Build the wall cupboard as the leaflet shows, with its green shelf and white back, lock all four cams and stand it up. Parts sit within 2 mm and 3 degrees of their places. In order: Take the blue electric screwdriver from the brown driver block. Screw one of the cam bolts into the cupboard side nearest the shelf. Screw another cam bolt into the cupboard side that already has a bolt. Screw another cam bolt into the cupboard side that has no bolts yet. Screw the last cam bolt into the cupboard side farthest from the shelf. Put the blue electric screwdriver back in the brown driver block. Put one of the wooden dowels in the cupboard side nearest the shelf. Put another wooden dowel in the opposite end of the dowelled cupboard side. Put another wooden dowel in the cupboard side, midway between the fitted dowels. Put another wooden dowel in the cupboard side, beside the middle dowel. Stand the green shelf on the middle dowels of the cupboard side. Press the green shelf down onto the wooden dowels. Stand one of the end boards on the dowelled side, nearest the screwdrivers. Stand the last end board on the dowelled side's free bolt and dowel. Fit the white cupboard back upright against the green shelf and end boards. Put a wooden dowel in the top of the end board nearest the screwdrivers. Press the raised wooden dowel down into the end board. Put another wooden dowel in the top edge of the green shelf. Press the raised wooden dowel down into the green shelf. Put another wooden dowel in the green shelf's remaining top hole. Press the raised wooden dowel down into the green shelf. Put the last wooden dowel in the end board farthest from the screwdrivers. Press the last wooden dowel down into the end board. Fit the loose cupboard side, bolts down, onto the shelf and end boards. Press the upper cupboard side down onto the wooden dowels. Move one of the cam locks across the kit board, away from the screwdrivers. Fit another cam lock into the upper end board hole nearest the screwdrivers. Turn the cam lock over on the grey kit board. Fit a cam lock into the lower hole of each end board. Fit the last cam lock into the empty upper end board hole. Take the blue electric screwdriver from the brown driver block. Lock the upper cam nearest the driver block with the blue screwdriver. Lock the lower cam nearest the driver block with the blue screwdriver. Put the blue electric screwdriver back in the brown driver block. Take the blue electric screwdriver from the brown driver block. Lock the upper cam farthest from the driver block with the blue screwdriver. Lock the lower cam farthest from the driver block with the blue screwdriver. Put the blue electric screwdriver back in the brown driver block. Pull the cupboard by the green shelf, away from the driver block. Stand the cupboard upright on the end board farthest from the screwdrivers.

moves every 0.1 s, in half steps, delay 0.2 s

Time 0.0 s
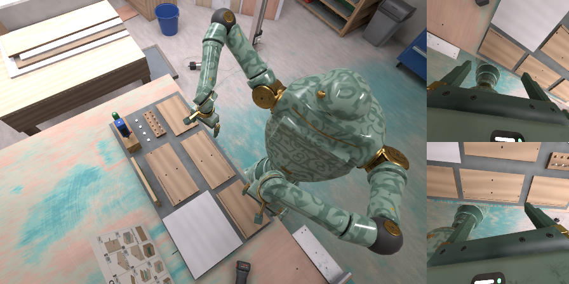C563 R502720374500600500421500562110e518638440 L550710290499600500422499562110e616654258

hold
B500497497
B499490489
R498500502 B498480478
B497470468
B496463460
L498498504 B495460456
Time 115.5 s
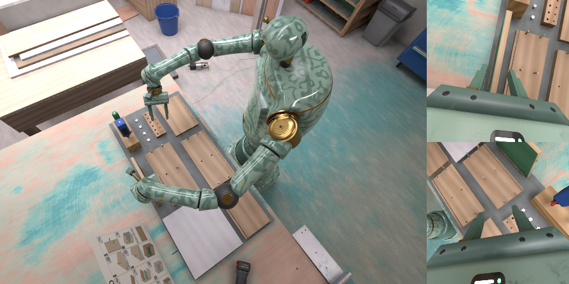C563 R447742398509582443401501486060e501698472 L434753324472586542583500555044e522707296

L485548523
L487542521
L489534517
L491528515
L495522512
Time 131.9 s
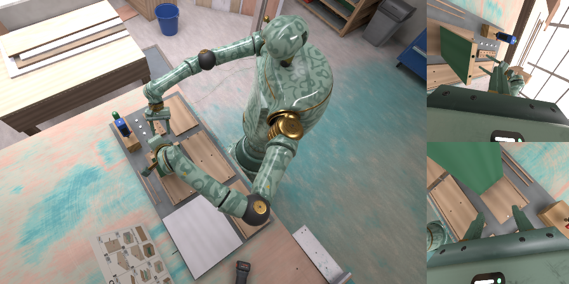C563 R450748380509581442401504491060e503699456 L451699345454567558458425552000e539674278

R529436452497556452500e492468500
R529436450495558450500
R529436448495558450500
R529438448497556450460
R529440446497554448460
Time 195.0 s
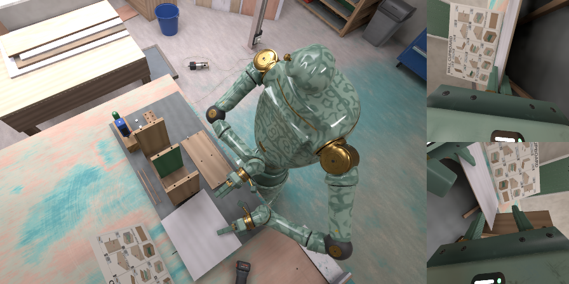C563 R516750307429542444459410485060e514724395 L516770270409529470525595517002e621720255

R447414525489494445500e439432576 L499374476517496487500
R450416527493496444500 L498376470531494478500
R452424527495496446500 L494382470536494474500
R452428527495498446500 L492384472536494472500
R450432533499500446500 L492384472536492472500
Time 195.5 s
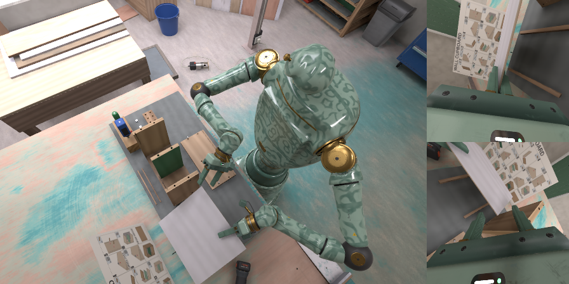C563 R502729314459563435422438490060e496707414 L516742265415545473536587532002e625702248

R450436537503502448500 L492386474534488472500
R447442543507504447500 L491384477534486470500
R441448548507506447500 L491384479532486468500
R447460545505504456500 L491384481532486468500
R460476538504504470500 L491386483530484466500
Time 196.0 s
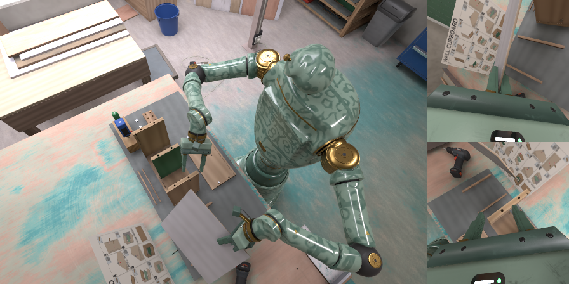C563 R489712324491576436402481491060e491694427 L515713259435574486554559560002e620686245

R477488523503502484500 L491386483528482464500
L491386483526480464500
L491388485524480464500
L493394486520480465500
L493412490514482471500
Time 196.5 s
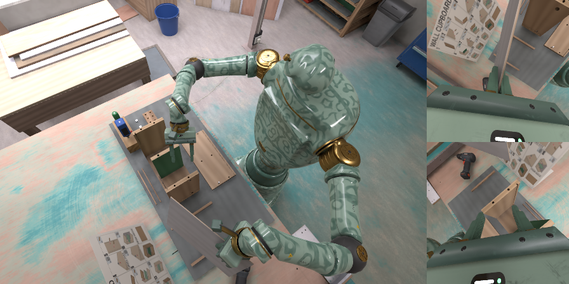C563 R481708330505578438400500492060e490689432 L513685254464593502558521579002e599669248

L496436494511486481500
L498464496505492490500
hold
hold
hold
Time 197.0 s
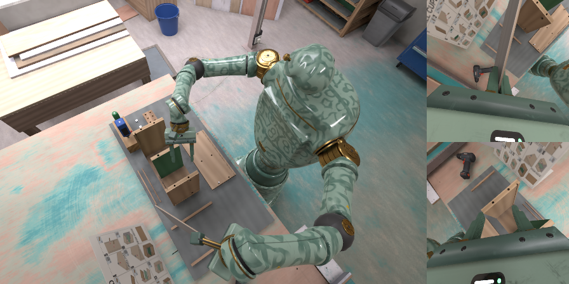C563 R481708331505578438400500492060e490689432 L512668253483598510551500586002e583650260

hold
hold
hold
L504498502
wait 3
R502496502 L502494500
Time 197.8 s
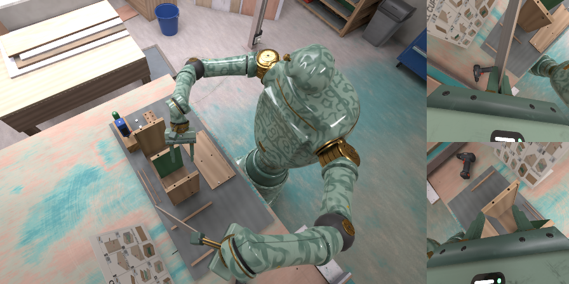C563 R481708330505578438400500492060e490689432 L512668253483598509551501586002e583650260

R502482502e502480502 L502482502e504478504
R502464502e506460502 L504464502500500502500e506460508
R502450502e508448500 L504448504e503450512
R504450502e508450498 L504446502e495452514
R500454500e508454498 L498454500e493456514
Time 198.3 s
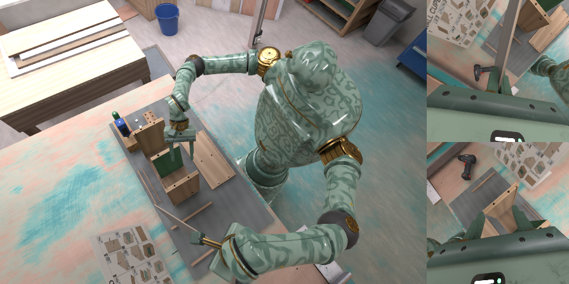C563 R482703331505578438400500492060e490685432 L512663253483598509551501586002e583646261

R498470500e508464500 L496470500e496466506
Re506480500 L498486500e498482500
hold
hold
hold
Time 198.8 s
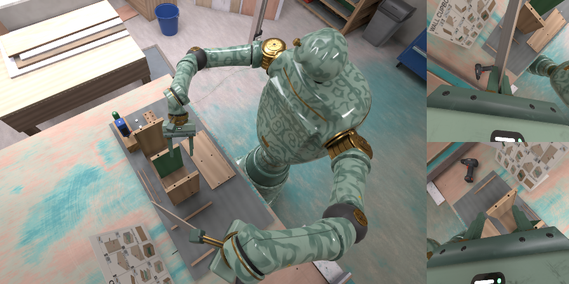C563 R482695331505578438400500492060e492675432 L512655253483598509551501586002e583636264

hold
B500500499
B501498492
B502494479
B504489463
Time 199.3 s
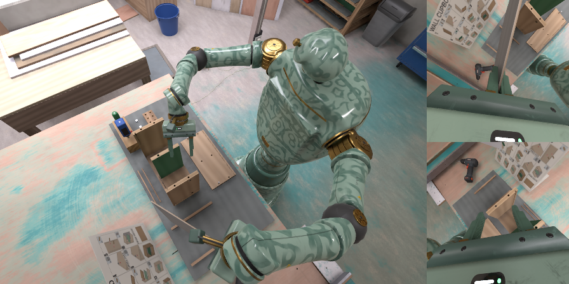C563 R481695331505578438400500493060e492675432 L512655253483598509551501586002e583636264

B505485448
B506482438
L500498504500500500500 B507480431
B507479428
R502498500 B507479427
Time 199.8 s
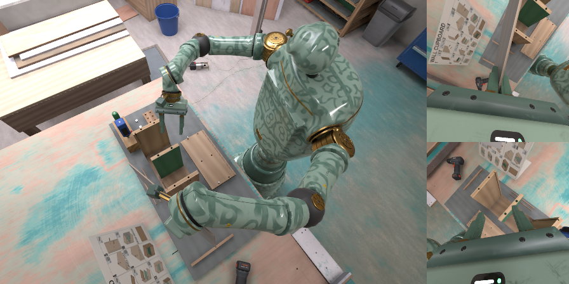C563 R469695358494578438400500510060e496675453 L486655276485598512565501576002e561636273

B506480431
B506482439
B505486452
B504490465
B502495481
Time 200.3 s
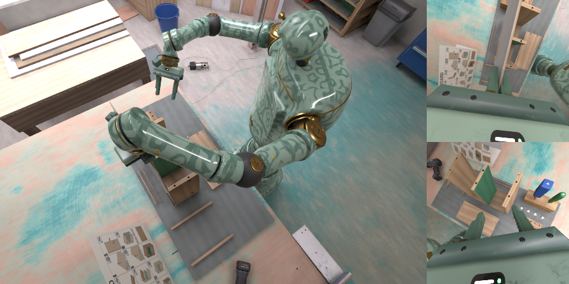C563 R460695400480578441406500533060e510675486 L457655317488598515581501558002e528636296

hold
hold
hold
hold
hold
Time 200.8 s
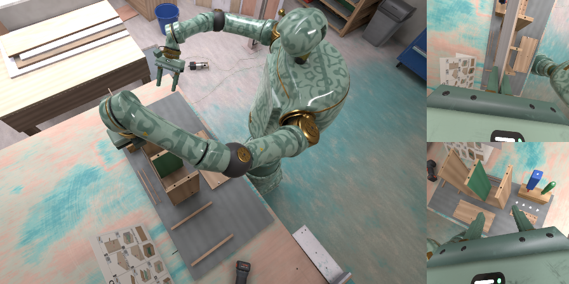C563 R460695408477578442407500538060e515675494 L452655325489598516584501554002e520636303

hold
hold
R491506487500502500500 L500518504
R478516471 L497538510
R459528448500504500500 L493548510500498500500
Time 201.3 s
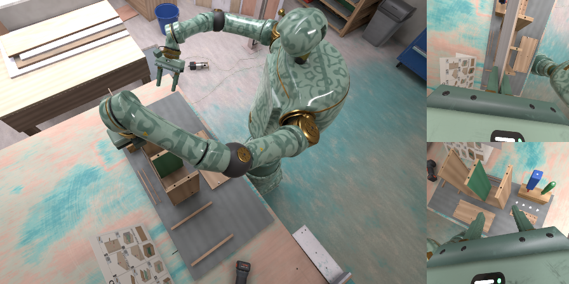C563 R460695408477578443407500538060e515675494 L452656325489598516584501554002e521636303

R444536431500508500500 L493544508
R437542424500508500500 L498526506
R439540426500508502500 L502508502502500500500
R454530443500508502500
R470520462 L502496502
